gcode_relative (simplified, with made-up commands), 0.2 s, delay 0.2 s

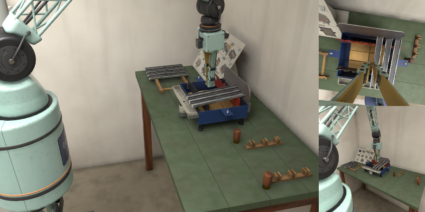R 771 274 182, 5 1 -100, 5 -100 0, 11. Base. Camera 338 -987 795, 13 86 -49, 99 -17 -3

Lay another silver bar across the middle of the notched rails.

G91 G1 X-10.5 Y47.1 Z-5.7 A0.1 B0.4 C0.0 S11.0
